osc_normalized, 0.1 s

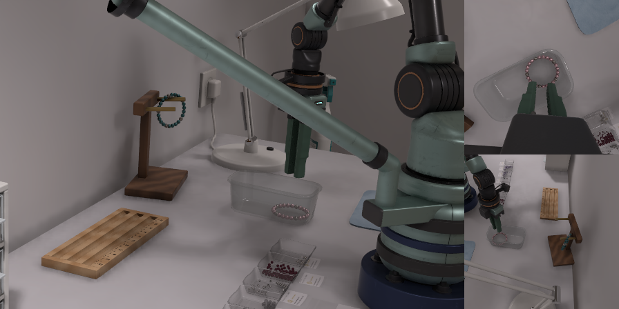R 335 28 91, 0 0 -100, -98 -19 0, 14. Camera -782 695 483, 86 -42 -28, -42 -91 8

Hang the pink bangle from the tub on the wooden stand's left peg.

[-0.001, 0.000, -0.025, 0.000, 0.000, 0.000, 0.64]
